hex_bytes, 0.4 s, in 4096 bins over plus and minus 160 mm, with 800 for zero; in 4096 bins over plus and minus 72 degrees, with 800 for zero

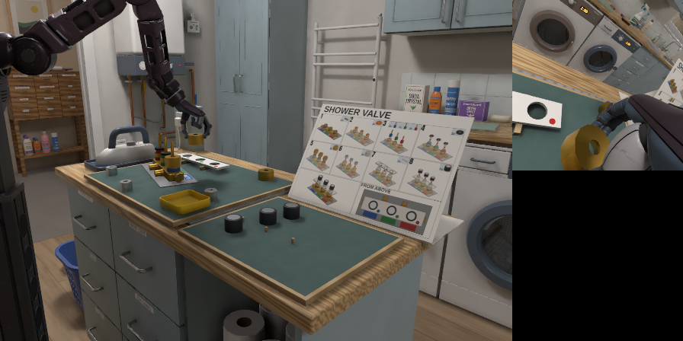R -194 218 1214, 1 100 0, 98 -1 18, 45, tips 12 12 104, 20 69 105, 5 69 105, -8 36 48, -18 35 43. Base. Camera 372, 0 27 96, 100 0 0

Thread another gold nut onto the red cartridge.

B805676E480D8015C19F3800800800800800800800800800800800800800800800800800800
